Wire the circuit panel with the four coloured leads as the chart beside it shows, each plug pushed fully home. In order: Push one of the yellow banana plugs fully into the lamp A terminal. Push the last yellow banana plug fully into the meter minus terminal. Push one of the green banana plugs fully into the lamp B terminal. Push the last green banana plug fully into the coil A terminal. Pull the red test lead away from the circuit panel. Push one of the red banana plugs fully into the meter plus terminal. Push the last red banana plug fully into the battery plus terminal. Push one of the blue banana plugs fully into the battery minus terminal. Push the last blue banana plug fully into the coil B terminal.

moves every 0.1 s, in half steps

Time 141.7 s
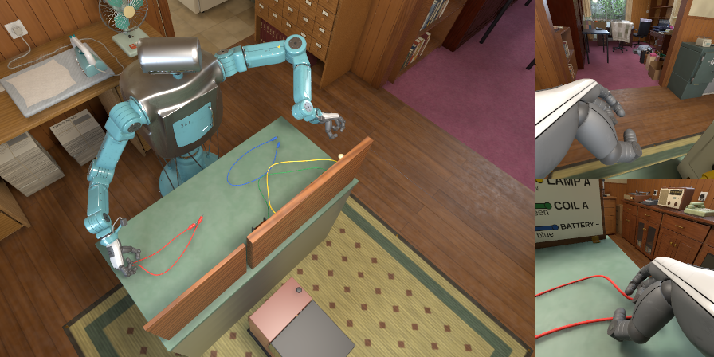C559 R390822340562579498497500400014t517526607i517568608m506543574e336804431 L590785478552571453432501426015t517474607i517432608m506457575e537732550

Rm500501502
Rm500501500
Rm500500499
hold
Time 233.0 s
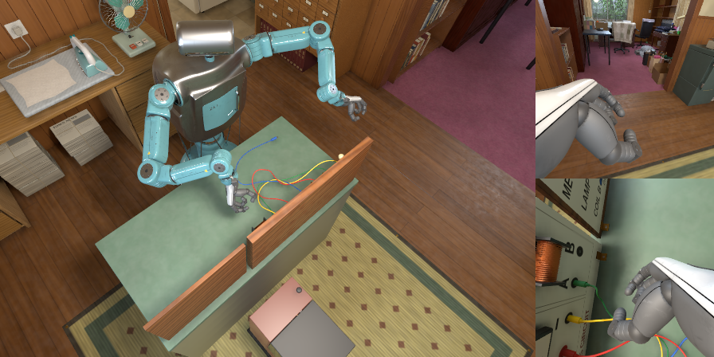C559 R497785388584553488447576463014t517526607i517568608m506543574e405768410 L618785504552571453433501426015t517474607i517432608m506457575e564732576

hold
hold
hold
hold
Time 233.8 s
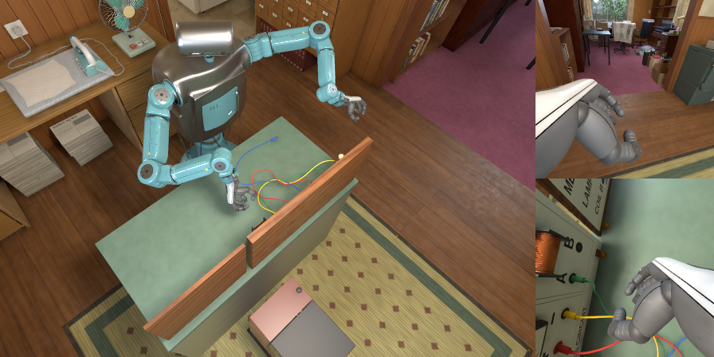C559 R497786392584554492448574458014t517526607i517568608m506543574e405768410 L617785504552571453433501426015t517474607i517432608m506457575e564732576

R510516570487468512500
R510518576485466511500
R512518580484466509500
R512518580484466509500
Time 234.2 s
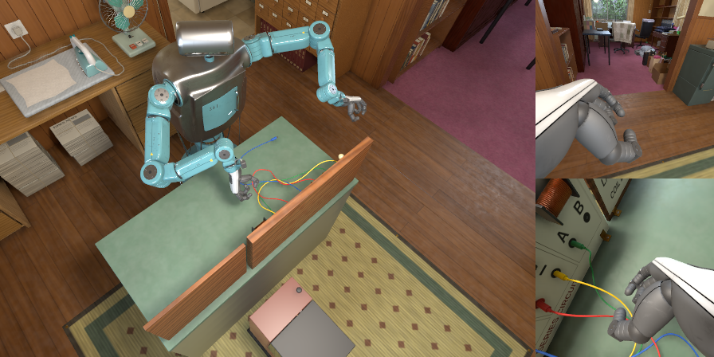C559 R499789409580560505455565438014t517526607i517568608m506543574e407770410 L617785504552571453433501426015t517474607i517432608m506457575e564732576

R512518578484466507500e518504502
R512518578482464506500e518504502
R512518578483464504500e522508505
R512516578483464503500e525510509
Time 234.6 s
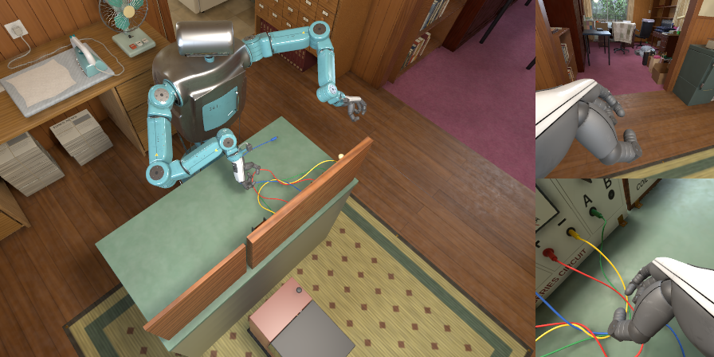C559 R501793426574565517470554421014t517526607i517568608m506543574e412772411 L617785504552571453433501426015t517474607i517432608m506457575e564732576

R512518578481466502500e525510507
R512518576482466500500
R512518576482466498500
R512516578482464498500
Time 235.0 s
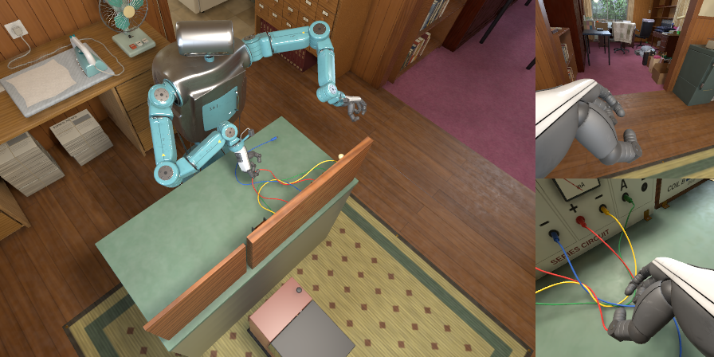C559 R504797443568568525492542409014t517526607i517568608m506543574e417774413 L617785504552571453433501426015t517474607i517432608m506457575e564732576

R510518578482464498500
R510518576482466496500
R512518576483466494500e528510512
R512518576485464493500e528508512
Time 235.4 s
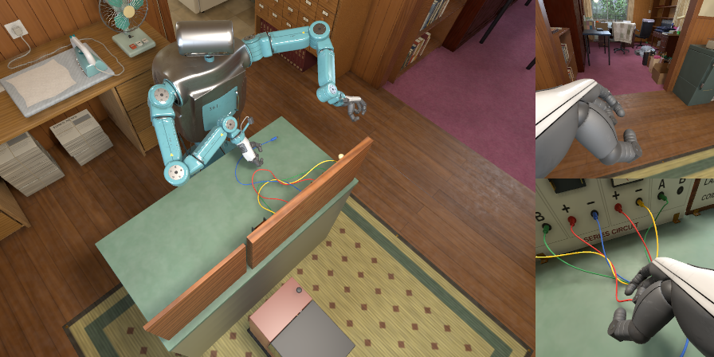C559 R506801460562571533517529406014t517526607i517568608m506543574e424777416 L617785504552571453433501426015t517474607i517432608m506457575e564732576

R513518574486464491500e526510514
R511520572486466491500e525514516
R511524572486466491500e523514517
R514528570486464489500e519516518
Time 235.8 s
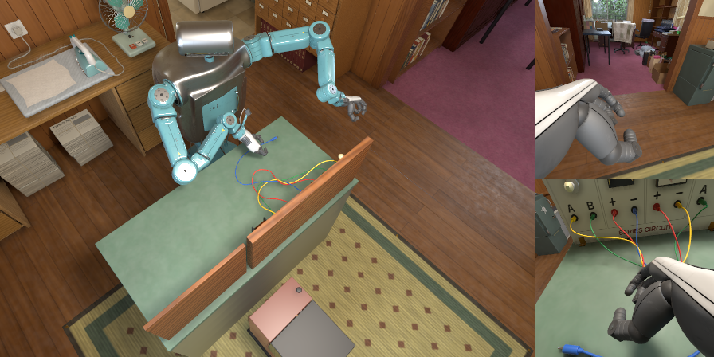C559 R508806476557571541543516411014t517526607i517568608m506543574e430780420 L617785504552571453433501426015t517474607i517432608m506457575e564732576

R514534566486466487500e515518517
R516540561488468487500e511518517
R516542548490472488500e503518513
R513542534494476491500e498516508
